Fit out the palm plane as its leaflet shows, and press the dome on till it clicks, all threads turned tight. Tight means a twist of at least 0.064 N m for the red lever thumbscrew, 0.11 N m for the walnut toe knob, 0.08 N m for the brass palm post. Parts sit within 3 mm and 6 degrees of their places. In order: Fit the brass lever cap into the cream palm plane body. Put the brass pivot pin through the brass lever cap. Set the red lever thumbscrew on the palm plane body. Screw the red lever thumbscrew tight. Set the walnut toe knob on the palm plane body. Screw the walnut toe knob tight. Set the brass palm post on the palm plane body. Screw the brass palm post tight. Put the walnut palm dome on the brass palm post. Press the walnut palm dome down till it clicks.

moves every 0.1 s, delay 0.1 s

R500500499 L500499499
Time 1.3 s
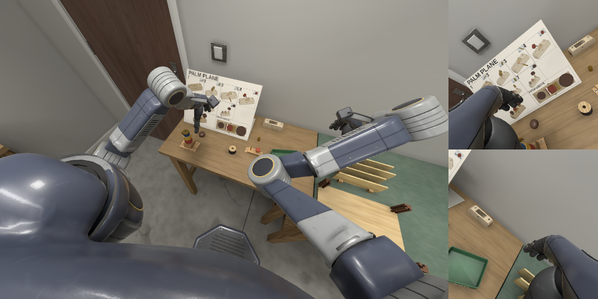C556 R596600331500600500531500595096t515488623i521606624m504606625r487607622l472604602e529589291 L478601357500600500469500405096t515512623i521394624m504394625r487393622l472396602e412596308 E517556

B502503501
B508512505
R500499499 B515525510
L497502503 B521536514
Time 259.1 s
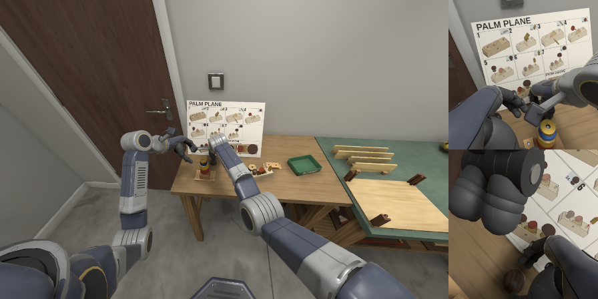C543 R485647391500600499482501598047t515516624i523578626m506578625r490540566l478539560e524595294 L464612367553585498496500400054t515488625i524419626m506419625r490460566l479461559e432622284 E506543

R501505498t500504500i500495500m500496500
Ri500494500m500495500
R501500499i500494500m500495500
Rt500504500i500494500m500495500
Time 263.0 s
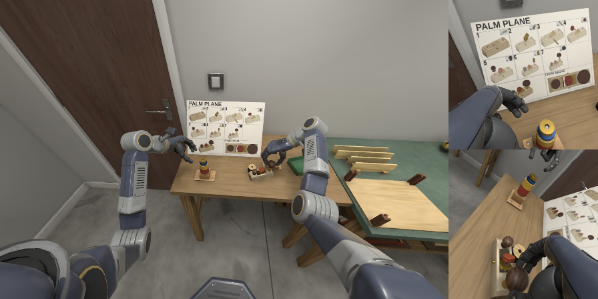C543 R556629370500600500403501525033t516521624i524569626m506568625r489543556l478541551e562599298 L464612367553585498496500400054t515488625i524419626m506419625r490460566l479461559e431621284 E506543

hold
R499501499500500499500
R499503499500500498500
R500504498500500497500
R500505498
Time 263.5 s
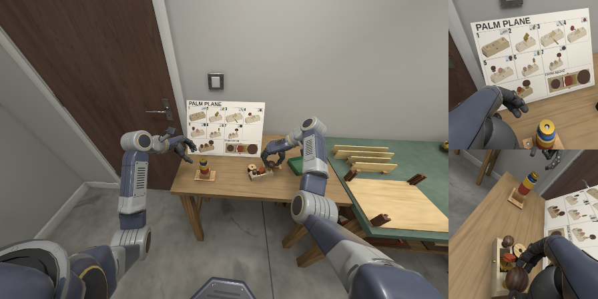C543 R556631370503600500403503525033t516521624i524569626m506568625r489543556l478541551e561600297 L464612367553585498496500400054t515488625i524419626m506419625r490460566l479461559e431621284 E506543

R500504499
R500503499t500512498m500497499
hold
hold
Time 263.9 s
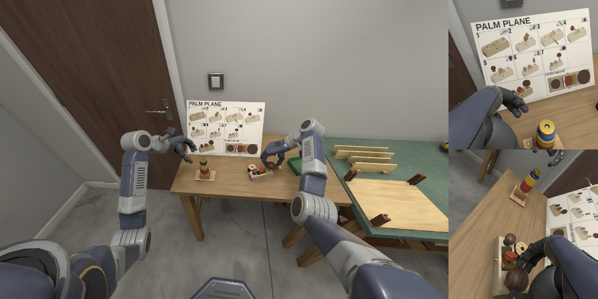C543 R556632370504600500403504525033t515521624i524569626m506568625r489543556l478541551e561600297 L464612367553585498496500400054t515488625i524419626m506419625r490460566l479461559e431621284 E506543

hold
R500501498
R500502498500500499500
R500502499
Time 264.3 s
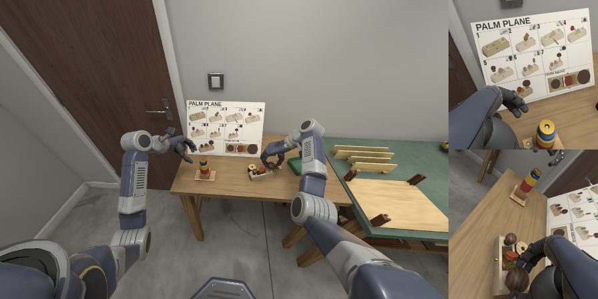C543 R556633370505600500403505525033t514521624i524569626m506569625r489543556l478541551e561600297 L464612367553585498496500400054t515488625i524419626m506419625r490460566l479461559e431621284 E506543

Rt501509499i499494499m500497500
R500500499t500503500i500498500m500499500
Rt500499500i500501500m500501500
Rt500498500i500502500m500502500
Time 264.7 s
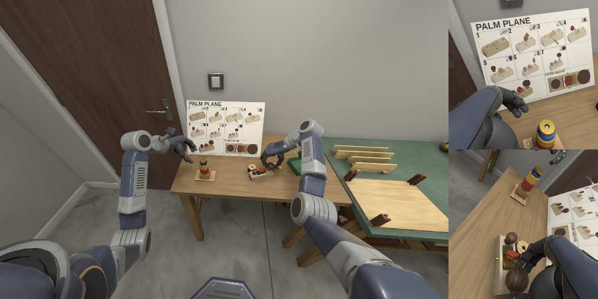C543 R556633370505600500403505525034t514520625i524569626m506569625r489543556l478541551e561600297 L464612367553585498496500400054t515488625i524419626m506419625r490460566l479461559e431621284 E506543

Rt500497500i500504500m500504500
Rt500496500i500504500m500504500
Ri500507500m500506500r500500503l500500503
R500498498t501499500r500499504l500499503
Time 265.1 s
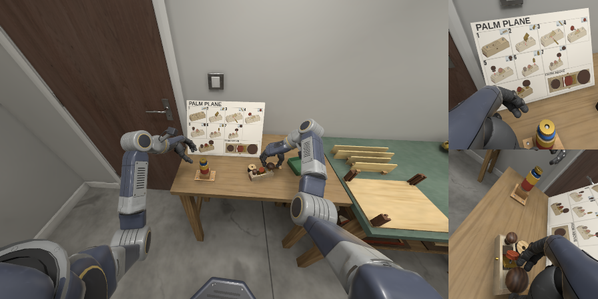C543 R556633370505600500403505525043t514516625i524574626m506574625r489543557l478541551e561600297 L464612367553585498496500400054t515488625i524419626m506419625r490460566l479461559e431621284 E506543

R500496498500500501500m500503500r500498507l501498506
R500495498i500501499r500499504l501499504
R501494498501500501500t500506500i500494499m500495500r500499506l501499505
R501494498501500502500t500513500i500487500m500488500
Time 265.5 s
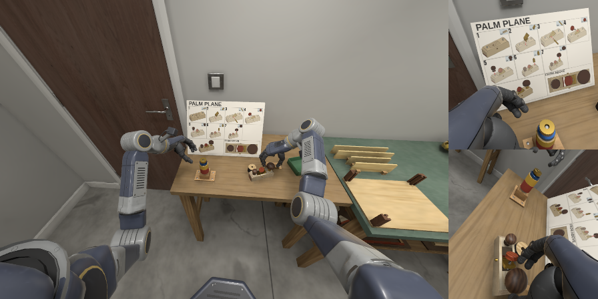C543 R556631370503600500403503525040t515519625i524574625m506574625r490540565l479539558e561600297 L464612367553585498496500400054t515488625i524419626m506419625r490460566l479461559e431621284 E506543

R501495498t500513500i500488500m500488500
R501494498500500502500i500492500
R501494498t500504499i499498499m500497499r500500499
R501495498501500501500t501507498i499496499m500496498r500500497l500500498
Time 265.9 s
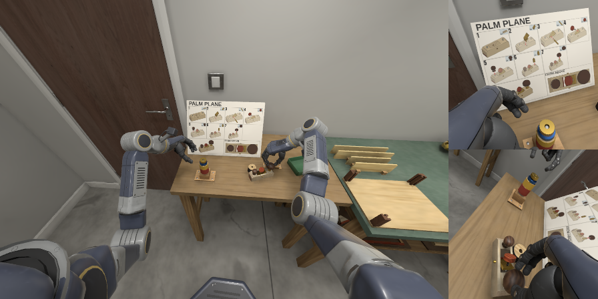C543 R556629369501600500403500525019t515530624i523564625m506564625r490540566l479539559e561600297 L464612367553585498496500400054t515488625i524419626m506419625r490460566l479461559e431621284 E506543

R501495499501500501500t501508498i499496499m500496499l501500497
Rt500500501i501499501m500498501r500500501l500500501
Rt499498501i501502501m500501501l500500502
Rt500502500i500498500m500498500r500500501l500500501
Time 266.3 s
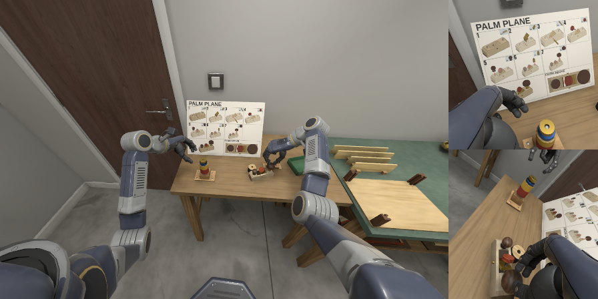C543 R557628369500600501403500525014t515533624i524563625m506562625r490540565l478539559e562600297 L464612367553585498496500400054t515488625i524419626m506419625r490460566l479461559e431621284 E506543

Rt500499500i500499500m500500501r500500501l500500501
Rm500500501
Rm500501500
hold
R500502498
R500504498
R500504499
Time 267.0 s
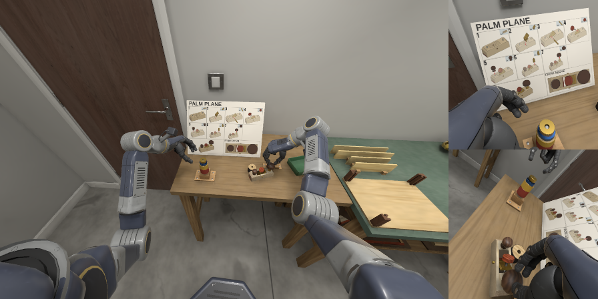C543 R557629369500600501403500525014t515532624i524562625m506561625r490540566l478539560e562600297 L464612367553585498496500400054t515488625i524419626m506419625r490460566l479461559e431621284 E506543

R500503499
R500504499
R500505499
R501506498
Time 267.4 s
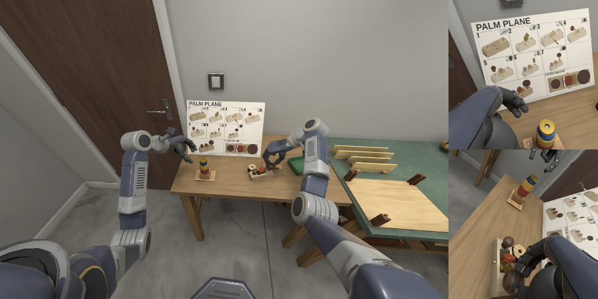C543 R556630370500600501403499525014t515532624i524562625m506560624r490540566l478539560e562600297 L464612367553585498496500400054t515488625i524419626m506419625r490460566l479461559e431621284 E506543

R501507498m500502502
R501508498
R502509498m500503503
R502509498
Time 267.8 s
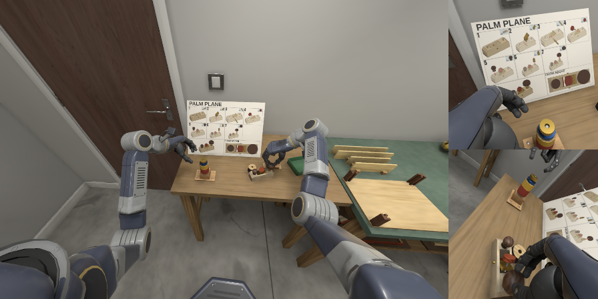C543 R556630370499600502403499525014t515532624i524562625m506560623r490540566l478539560e562600297 L464612367553585498496500400054t515488625i524419626m506419625r490460566l479461559e431621284 E506543

Rt500501501m500503504
Rm501504504 L501500500
hold
Rt499501500
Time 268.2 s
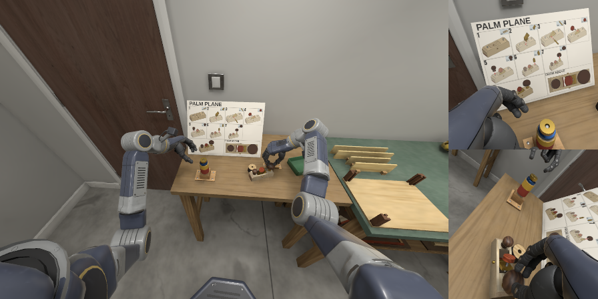C543 R556630370499600502403499525014t515532625i524562625m506560624r490540566l478539560e562600297 L464612367553585498496500400054t515488625i524419626m506419625r490460566l479461559e432622285 E506543

hold
Rm500505504
Rt499501499
R502510498m500506504
R502511498
R502512498
R502513498m500507504
hold
Rm500508505
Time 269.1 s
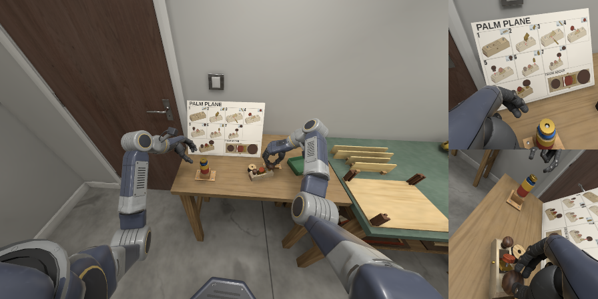C543 R556630371499600503403498525013t515532624i524562625m506560624r490540566l478539560e562600298 L464612368553585499496501400054t515488625i524419626m506419625r490460566l479461559e432621285 E506543

hold
Rm500509505
Rm500506504
R502509498i500499500m500505503
R502505498
R502497498
R502489497m500505503
R500484495501500500500m500502501
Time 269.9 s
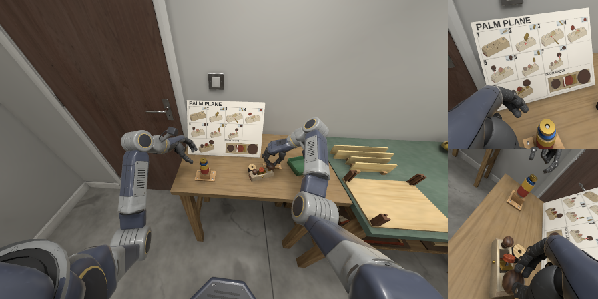C543 R557629370500600501403499525014t515533624i524561625m506564627r490540566l478539560e562600297 L464612367553585498496500400054t515488625i524419626m506419625r490460566l479461559e431621284 E506543

R498484492505500501500m500498499 L500498498500500500500
R495493485512500504500m500497498
R492504478518500506500m500497498e485537469
R491511474522500507500
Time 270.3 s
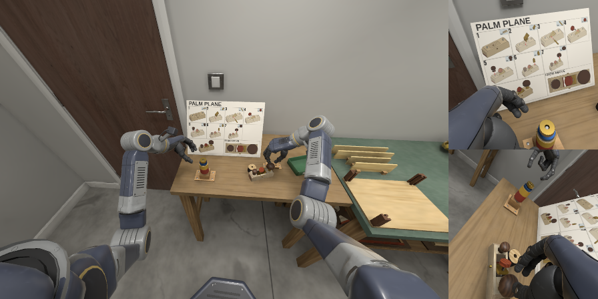C543 R555624366496599514403492524013t515533624i524561625m506562626r490540566l478539560e558610289 L464612367553585498496500400054t515488625i524419626m506419625r490460566l479461559e431621284 E506543

R491512473524500507500
R493515476520500506500
R495519482515500504500 L500500499
R497524490508500503500
